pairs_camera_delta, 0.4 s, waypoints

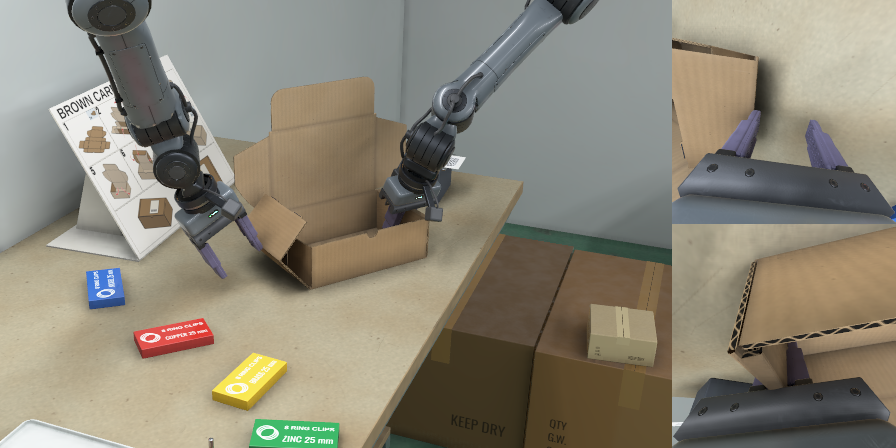R 109 5 1708, -25 66 71, -85 20 -48, 13. L -164 52 1516, 38 72 58, -76 60 -25, 64. Base. Camera 1517, 1 -92 -40

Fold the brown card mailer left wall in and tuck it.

R: position x=-1 y=+2 z=+0 rotation rx=+1.0 ry=-0.3 rz=+0.7 grip=-9 | L: position x=+6 y=-3 z=+2 rotation rx=+8.8 ry=+5.8 rz=-12.6 grip=+1 | base forward=+0 left=+0 turn_left=+0.0
